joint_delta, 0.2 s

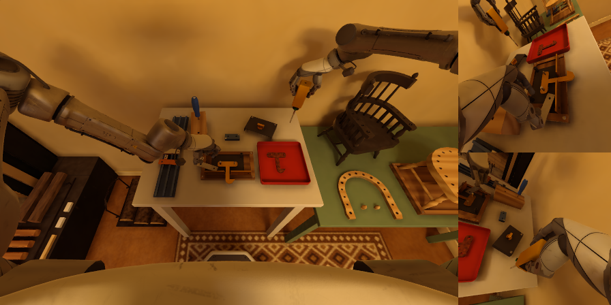R joints 81 63 -87 81 122 -45 -44, 738 -291 223, 3 -2 -100, 43 90 0, 36, tips 14 23 134, 24 75 136, 7 75 136, -11 75 131. L joints 81 52 -124 115 -2 -19 89, 520 87 70, 0 -1 -100, -50 86 -1, 21, tips 15 -24 123, 17 -75 124, 7 -47 80, -11 -44 71. Torso joints 844. Base. Head 0 55. Camera 130 -1 681, 57 0 -82, 0 -100 0

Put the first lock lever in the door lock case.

R501501500501499500501485t502539486i498477492m499488496r500494498 L485504512526514426535498t500498499i500502500m499500500r500501500 B500500500
